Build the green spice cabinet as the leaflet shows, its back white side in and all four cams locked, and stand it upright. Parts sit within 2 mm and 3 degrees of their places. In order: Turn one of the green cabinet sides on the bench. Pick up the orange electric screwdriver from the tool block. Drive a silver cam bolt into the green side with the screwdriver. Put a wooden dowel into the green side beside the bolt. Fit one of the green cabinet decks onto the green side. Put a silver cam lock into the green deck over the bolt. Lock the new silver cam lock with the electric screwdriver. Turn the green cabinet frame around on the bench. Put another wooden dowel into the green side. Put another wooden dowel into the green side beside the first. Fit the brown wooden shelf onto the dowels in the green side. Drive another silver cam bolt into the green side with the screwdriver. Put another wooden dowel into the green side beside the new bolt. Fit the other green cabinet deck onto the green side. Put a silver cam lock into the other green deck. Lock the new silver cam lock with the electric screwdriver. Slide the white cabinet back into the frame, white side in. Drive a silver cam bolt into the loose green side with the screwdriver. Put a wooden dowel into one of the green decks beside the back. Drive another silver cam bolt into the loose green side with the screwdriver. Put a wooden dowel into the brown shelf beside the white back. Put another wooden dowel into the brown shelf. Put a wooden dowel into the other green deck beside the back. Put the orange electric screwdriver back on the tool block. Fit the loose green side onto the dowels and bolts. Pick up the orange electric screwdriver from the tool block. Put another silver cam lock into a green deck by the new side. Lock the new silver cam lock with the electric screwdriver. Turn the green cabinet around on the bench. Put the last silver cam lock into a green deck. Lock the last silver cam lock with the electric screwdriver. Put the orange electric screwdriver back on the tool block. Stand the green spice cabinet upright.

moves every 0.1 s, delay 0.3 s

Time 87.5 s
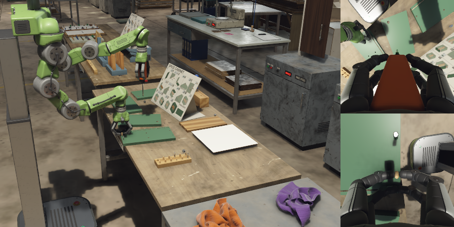C523 R426742756498600499403497475008t518488629i518512629m482508629r482492629e365682710 L455668804500600500527499596035t519525645i518474646m482475646r482526646e381627799

Ri500501501r500497501
Rr500497501
R500499500t500501500
R499495500
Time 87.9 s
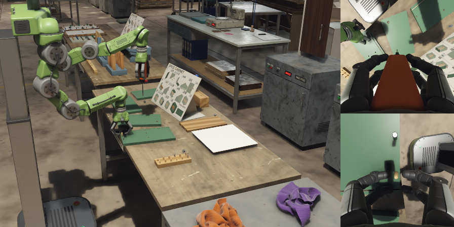C523 R425742756498600499403498475021t518481630i518517630m482517630r482484630e365682710 L455668804500600500527499596035t519525645i518474646m482475646r482526646e381627799

R499488500t500501500r500498501
R499479500500500501500r500500501
R499473500r500501500
R499476500
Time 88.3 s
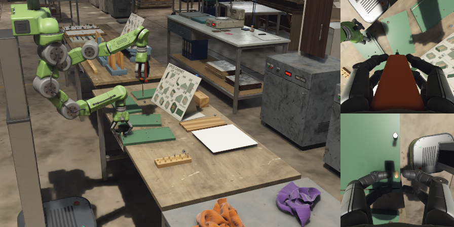C523 R425740756498600499403498475020t518482630i518518631m482517630r482481631e365682710 L455668804500600500527499596035t519525645i518474646m482475646r482526646e381627799

R499484500500499501500
R499492500
R499498500500500500500
hold
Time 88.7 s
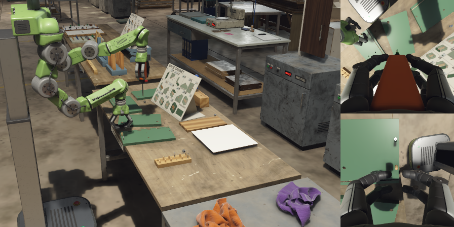C523 R426730756497600499403497474020t518482631i518518631m482518630r482482631e366679711 L455668804500600500527499596035t519525645i518474646m482475646r482526646e381627799

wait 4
Rt500496503i500504503m500504503r500497503
Rt500477510i500523511m500523511r500478511
Rt500446510i500554512m500554512r500446512
Rt500433498i500573498m500573498r500427497
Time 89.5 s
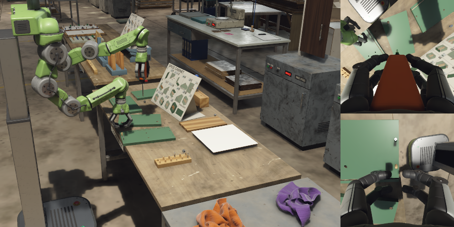C523 R426729756496600499403496474020t518482631i518518631m482518630r482482631e366679711 L455668804500600500527499596035t519525645i518474646m482475646r482526646e381627799

Rt500444487i500562486m500562486r500438485
Rr500464484
Rt500486492
hold
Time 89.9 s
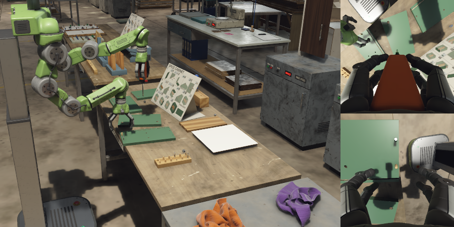C523 R426729756496600499403496474119t518432642i518567645m482567645r482433645e366679711 L455668804500600500527499596035t519525645i518474646m482475646r482526646e381627799

Rt500497498
B500501500
B499508500
B497518500
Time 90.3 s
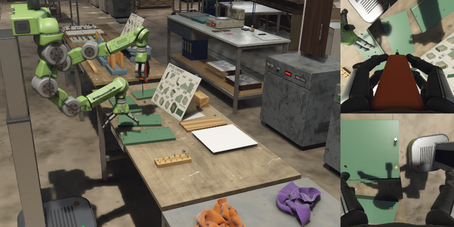C523 R426729756496600499403496474126t518399628i518602629m482600630r482397629e366679711 L455668804500600500527499596035t519525645i518474646m482475646r482526646e381627799

B496528500
B496537500
B495545500
B493551500
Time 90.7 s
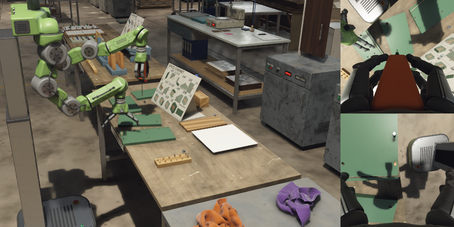C523 R424730759496600499403496474126t518399627i518602629m482600630r482397629e365679714 L454668807500600501527499596035t519525645i518474646m482475646r482526646e379627802

B493556500
B493560500
B492562500
B492563500
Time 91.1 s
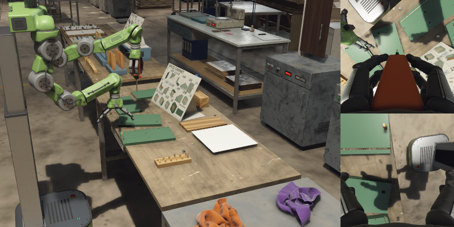C523 R413729779496600499403496474126t518399627i518602629m482600630r482397629e356679731 L443668827500600500527500596035t519525645i518474646m482475646r482526646e370627819

B492563500
B493561500
B493557500
B494552500
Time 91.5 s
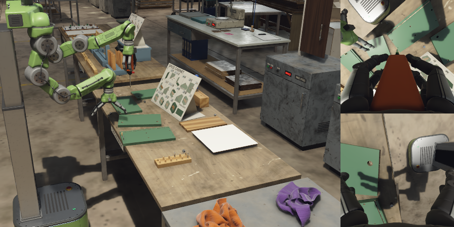C523 R400729803496600499403496474126t518399627i518602629m482600630r482397629e343679755 L430668851500600501527499596035t519525645i518474646m482475646r482526646e357627843

B494545500
B495538500
B496530500
B497521500
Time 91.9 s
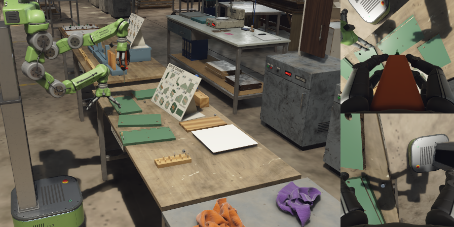C523 R388729825497600499403496474126t518399627i518602629m482600630r482397629e331679778 L418668873501600500527500596035t519525645i518474646m482475646r482526646e345627865

B498512500
hold
hold
hold
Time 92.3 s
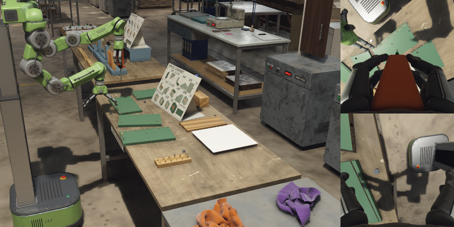C523 R382729836497600499403496474126t518399627i518602629m482600630r482397629e324679790 L412668884501600500527500596035t519525645i518474646m482475646r482526646e339627877

hold
hold
hold
hold
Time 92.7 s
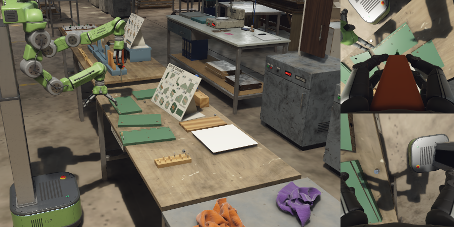C523 R383730835496600499403496474126t518399627i518602629m482600630r482397629e324679791 L413668883500600501527499596035t519525645i518474646m482475646r482526646e338627878

hold
hold
hold
R504499497500497500500t500501501i500498502m500498502r500502502
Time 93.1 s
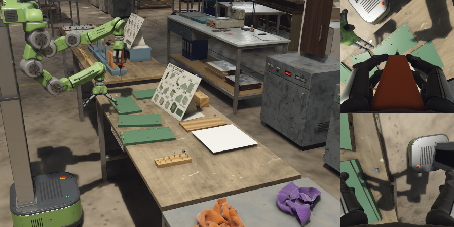C523 R383729836497600499403496474126t518399627i518602629m482600630r482397629e323679791 L412668884500600500527500596035t519525645i518474646m482475646r482526646e338627878

R511499495500492500500t500506505i500491507m500490507r500510507
R522498490500485499500t500502501i500498501m500497502r500502501
R532497486501479499500t500507505i500490507m500489507r500510507
R538497484501475499500t500499499i500502497m500505496r500497497
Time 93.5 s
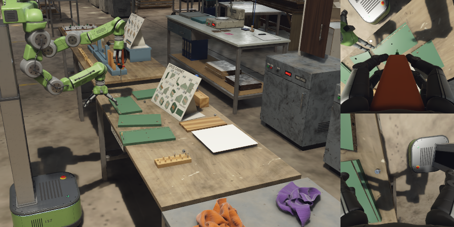C523 R384729835496600499404496471126t518399628i518601630m482600631r482398630e324679791 L413668883500600500527499596035t519525645i518474646m482475646r482526646e338627878

R540497483501473499500i500503498
R540496482500473499500i500505496m500507495
R540496482500473498500
R541496482501472498500
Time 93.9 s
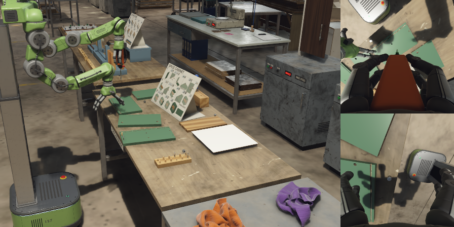C523 R399729829497600499419497441126t518404631i518595634m482594634r482404634e331676793 L412668883500600500527499596035t519525645i518474646m482475646r482526646e338627878

R541496481501472499500
R541496481501472499500
R542496482501472498500
R542496482500472498500
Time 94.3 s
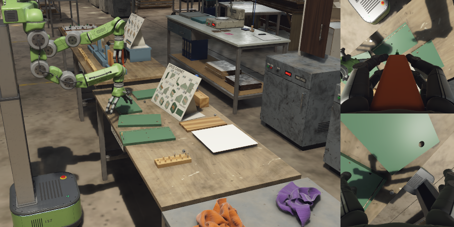C523 R418728821498600499451498413126t518402629i518599631m482599631r482401631e344671795 L413668883500600500527499596035t519525645i518474646m482475646r482526646e338627878

R538496483500474498500
R527496488501481498500
R516497493500489499500
R506498497500495499500
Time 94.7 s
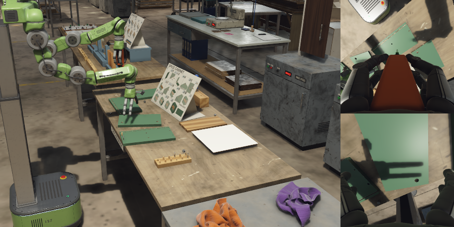C523 R437727812499600500491500400126t518402629i518599631m482599631r482401631e360664794 L413668883500600501527499596035t519525645i518474646m482475646r482526646e338627878

hold
hold
hold
hold
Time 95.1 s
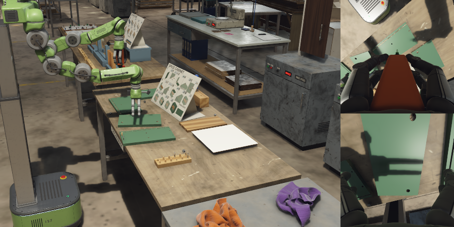C523 R443726809499600500507501400126t518402629i518599631m482599631r482401631e368659794 L413668883500600501527499596035t519525645i518474646m482475646r482526646e338627878

hold
hold
R498499501
hold
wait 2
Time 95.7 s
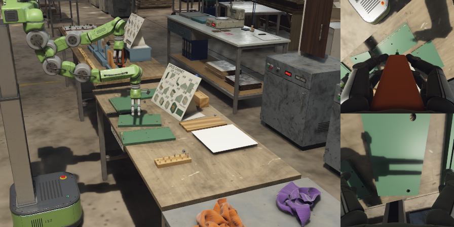C523 R443726810500600500506500400126t518402629i518599631m482599631r482401631e367660794 L413668883500600500527499596035t519525645i518474646m482475646r482526646e338627878

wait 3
R498503500
R498509500
R499518500
R499525500499500499500
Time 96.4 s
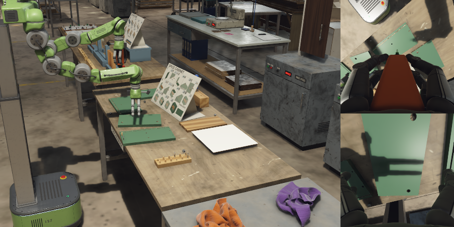C523 R443726810500600500506500400126t518402629i518599631m482599631r482401631e367660794 L413668883500600500527499596035t519525645i518474646m482475646r482526646e338627878

R499524500
R498520500
R498516500
R498513500
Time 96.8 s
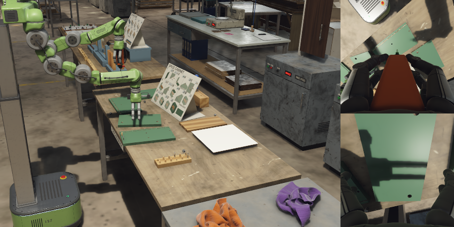C523 R443734810500600500506500400126t518402629i518599631m482599631r482401631e368661794 L413668883500600501527499596035t519525645i518474646m482475646r482526646e338627878

R498510500
R498507500
R499504500
hold
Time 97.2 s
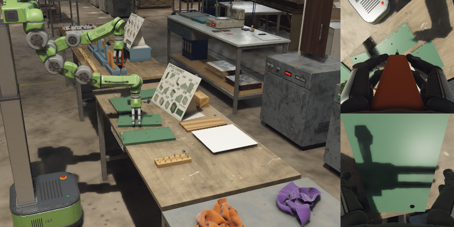C523 R443742810500600500506500400126t518402629i518599631m482599631r482401631e369663794 L413668883500600501527499596035t519525645i518474646m482475646r482526646e338627878

hold
Rt500503502i500497502m500497502r500503502
Rt500508507i500491506m500491506r500509506
Rt500512510i500487508m500487508r500513508
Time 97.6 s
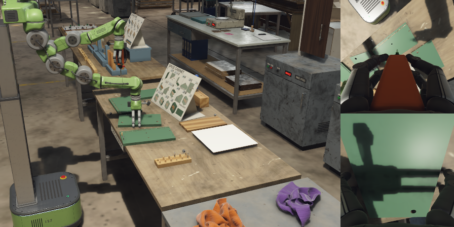C523 R443745810500600500506500400126t518402629i518599631m482599631r482401631e369663794 L413668883500600500527499596035t519525645i518474646m482475646r482526646e338627878

Rt500511509i500488508m500488508r500512508
Rt500512508i500491506m500491506r500510506
Rt500504502i500492504m500491504r500509504
Rt500516506i500472510m500472510r500527510
Rt500529509i500452512m500452512r500546512
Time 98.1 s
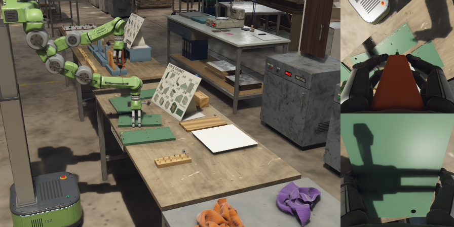C523 R443744810501600500506500400126t518411638i518589637m482589637r482410637e369663794 L413668883500600500527499596035t519525645i518474646m482475646r482526646e338627878

Rt500534510i500446511m500446511r500554511
hold
hold
Rr500553511
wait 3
R497497500
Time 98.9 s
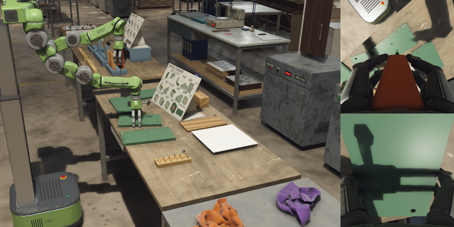C523 R444744810501600500506500400126t518414639i518586639m482586638r482414638e369663794 L412668883500600500527499596035t519525645i518474646m482475646r482526646e338627878

R497493500
R498485500
R499476500
R499472500
R498470501
R499475501
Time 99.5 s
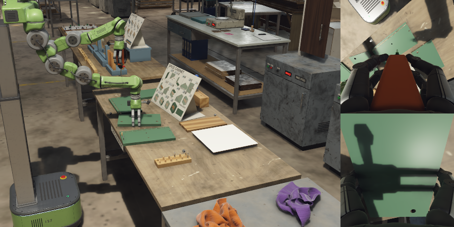C523 R443742810500600500506500400126t518414639i518586639m482586638r482414638e368663794 L413668883500600500527499596035t519525645i518474646m482475646r482526646e338627878

R499484500
R499492500
hold
hold
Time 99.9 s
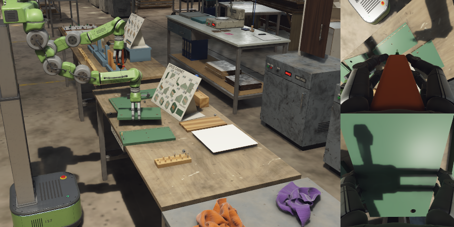C523 R443731810501600500506500400126t518414639i518586639m482586638r482414638e367661794 L412668883500600501527499596035t519525645i518474646m482475646r482526646e338627878

hold
hold
hold
hold
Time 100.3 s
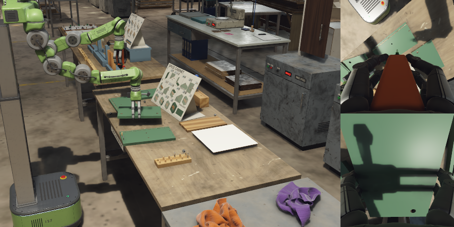C523 R443730810500600500506500400126t518414639i518586639m482586638r482414638e367661794 L413668883500600501527499596035t519525645i518474646m482475646r482526646e338627878

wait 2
R498495500 L498496500
R498488500e502489501 L498489500e503491501
R498480500e502480501 L497481500e502482501
R498473501e503476501 L497474501e502476501
R497472500e502476501 L497473501e503475501
R498472500e503476501 L497473501e503475501
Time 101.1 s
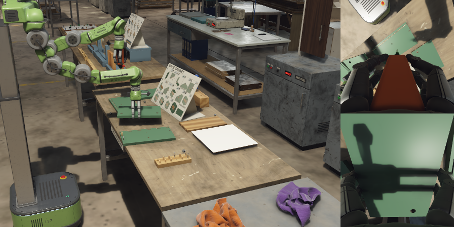C523 R443728810500600500506500400126t518414639i518586639m482586638r482414638e367659794 L413666883500600500527499596035t519525645i518474646m482475646r482526646e338626878

R499477500e503477501 L497478500e503478501
R499483501e503480501 L498484500e502484501
hold
hold
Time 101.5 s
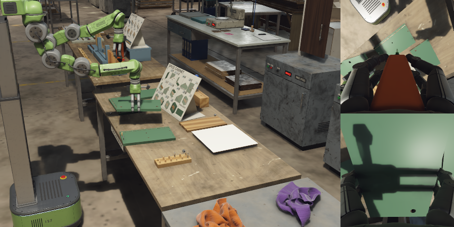C523 R443717810500600500506500400126t518414639i518586639m482586638r482414638e367649794 L413655883500600501527499596035t519525645i518474646m482475646r482526646e338615878

hold
hold
hold
R497496497498502498500
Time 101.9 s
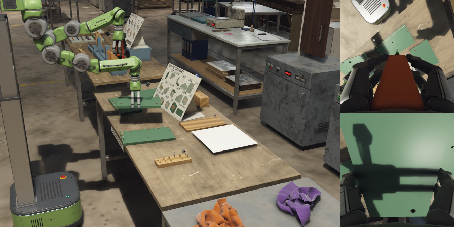C523 R443714810500600500506500400126t518414639i518586639m482586638r482414638e367644794 L413652883500600500527499596035t519525645i518474646m482475646r482526646e338611878

R496496493496504497500
R494496488494508496500t500533510i500449511m500448511r500554511
R493495483491511495500
R492495481488513494500
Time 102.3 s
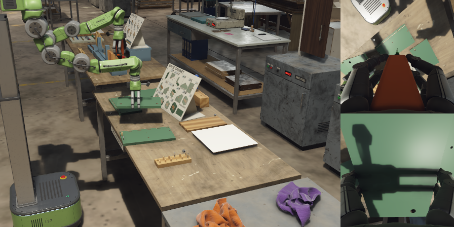C523 R443713809501600498505498400126t518414639i518586639m482586638r482414638e366645794 L413652883500600500527499596035t519525645i518474646m482475646r482526646e338611878

R492495480488514493500
R492496479488514493500
R492495480488513494500
R492495480488513494500
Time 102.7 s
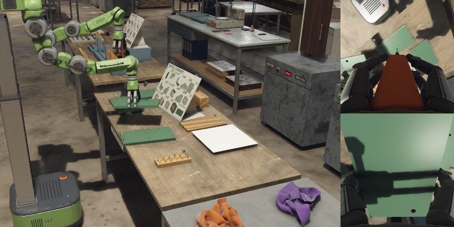C523 R441712802507599485489486402126t518414639i518586639m482586638r482414638e361648794 L413652883500600501527499596035t519525645i518474646m482475646r482526646e338611878

R493496480488513494500
R493496479487514494500
R493496480487514493500
R493495481488513493500
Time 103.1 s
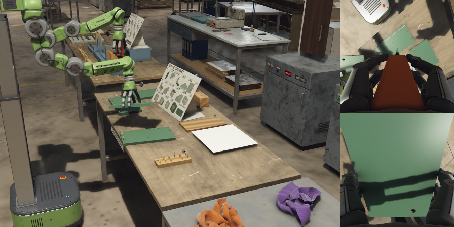C523 R438711792511593466467471410126t518414639i518586639m482586638r482414638e356651794 L413652883500600500527499596035t519525645i518474646m482475646r482526646e338611878

R492495481488512493500
R492494480487512493500
R491494481487511492500
R491492482487511491500
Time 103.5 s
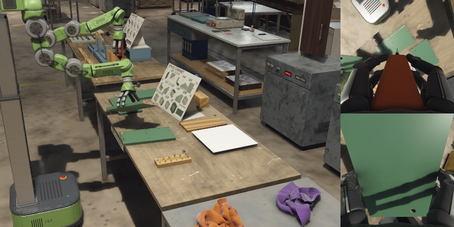C523 R436710782510584447446460426126t518414639i518586639m482586638r482414638e355652794 L413652883500600501527499596035t519525645i518474646m482475646r482526646e338611878

R490492482487510491500
R491491483487509490500
R490490484486509490500
R490489484486508489500
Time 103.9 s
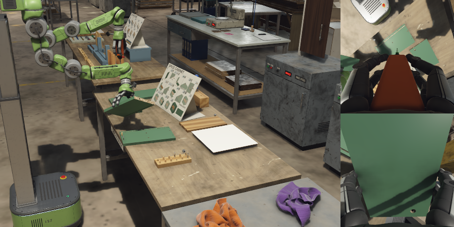C523 R433708773508571430429455445126t518414639i518586639m482586638r482414638e353654795 L413652883500600501527499596035t519525645i518474646m482475646r482526646e338611878

R490489484486507489500
R489489485486507489500
R489488485485507489500
R489488485485506489500
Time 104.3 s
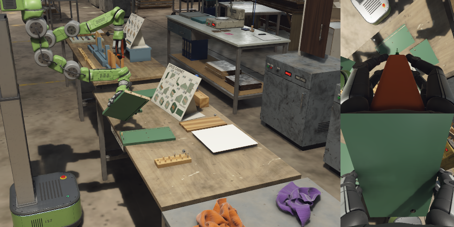C523 R429704765508554417416458465126t518414639i518586639m482586638r482414638e351656795 L413652883500600501527499596035t519525645i518474646m482475646r482526646e338611878

R490488485486506489500
R490489485486505489500
R490488486485504489500
R490487487485504489500
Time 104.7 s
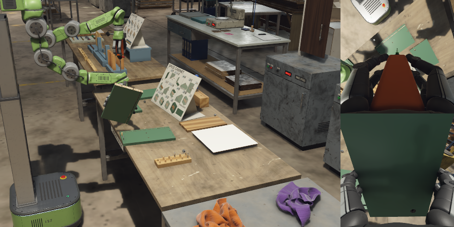C523 R425699757506534406407467482126t518414639i518586639m482586638r482414638e349658794 L413652883500600501527499596035t519525645i518474646m482475646r482526646e338611878

R491487488485503489500
R491487489485501489500
R491487490485499489500
R491488491485498489500
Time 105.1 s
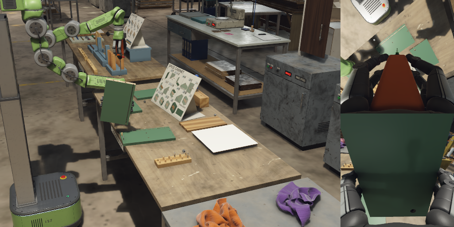C523 R422694751504512401402481494126t518414639i518586639m482586638r482414638e349660793 L413652883500600501527499596035t519525645i518474646m482475646r482526646e338611878

R492487492485498490500
R492486493485497490500
R493487494485496491500
R495492497491497495500t500534510i500450511m500449511r500555511
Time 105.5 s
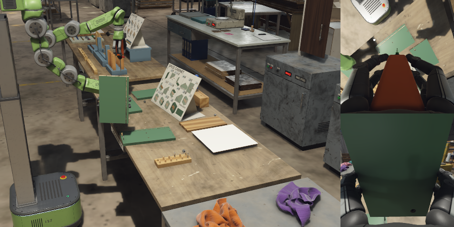C523 R419688746504489401400497496126t518414639i518586639m482586638r482414638e348662791 L413652883500600501527499596035t519525645i518474646m482475646r482526646e338611878

R497496499497499498500
hold
R498498501
R498496501499500499500
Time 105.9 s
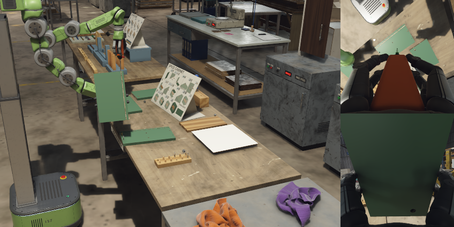C523 R417684744507469405401508491126t518414639i518586639m482586638r482414638e347664790 L413652883500600501527499596035t519525645i518474646m482475646r482526646e338611878

R496492498493498496500
R495489495488495493500
R494488494486493492500
R495488496486492492500
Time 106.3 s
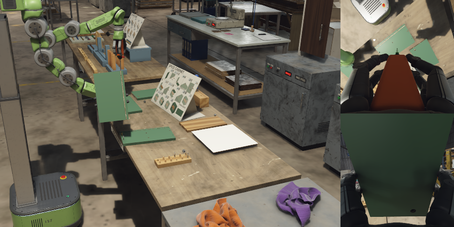C523 R416683744506468405401509490126t518414639i518586639m482586638r482414638e347664790 L413652883500600501527499596035t519525645i518474646m482475646r482526646e338611878

R495489497486491493500
R496489498486490494500
R497490499487489495500
R498491499487488496500
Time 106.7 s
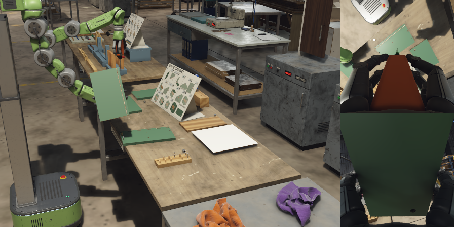C523 R415679742510449414404517478126t518414639i518586639m482586638r482414638e346666787 L413652883500600501527499596035t519525645i518474646m482475646r482526646e338611878

R499493500487487498500
R500493501488487499500
R500494502489486500500
R501494502489485500500
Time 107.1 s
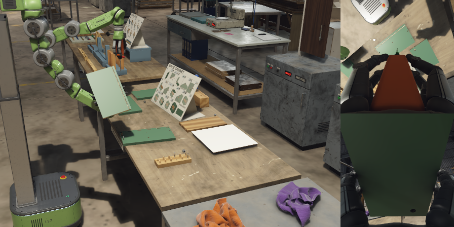C523 R415675742519432429411518458126t518414639i518586639m482586638r482414638e343667784 L413652883500600500527499596035t519525645i518474646m482475646r482526646e338611878

R501495502490485501500
R502497502491485503500
R502499502492485504500
R503500502494485505500
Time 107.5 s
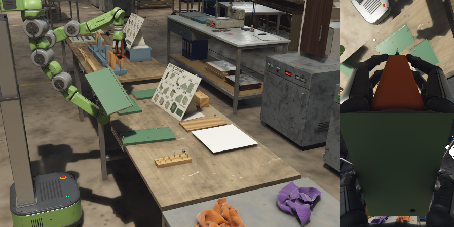C523 R416673743532421448423509437126t518414639i518586639m482586638r482414638e340669780 L413652883500600501527499596035t519525645i518474646m482475646r482526646e338611878

R503501503495485506500
R504502503495485508500
R504505502496485509500
R504506502497485510500
